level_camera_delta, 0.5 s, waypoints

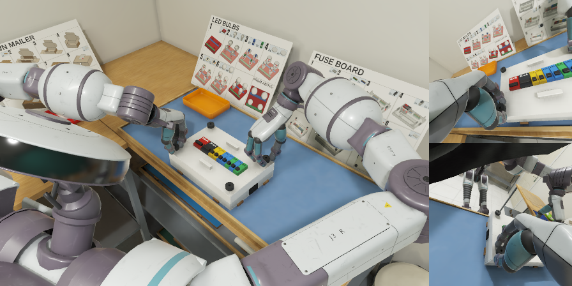R 114 730 779, 2 100 0, -94 1 -35, 15, tips 22 40 152, 34 75 154, 8 76 154. L -168 729 851, -2 100 0, -41 -1 -91, 15, tips 22 -40 153, 34 -75 155, 9 -74 154. Camera 824, -4 65 76, 100 6 0

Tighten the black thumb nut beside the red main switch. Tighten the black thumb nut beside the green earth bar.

R498499499501612501487t501514496i499494498m500494498 L500498502500593499486t502485496i499507498m500505498
